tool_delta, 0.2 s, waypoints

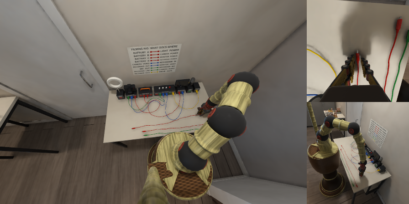R 506 1031 420, 2 100 1, 22 0 -98, 21. Base. Head -6 61. Camera 1052, 0 88 48, 100 0 0

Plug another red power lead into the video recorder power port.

R500500502500500500479 B500500500
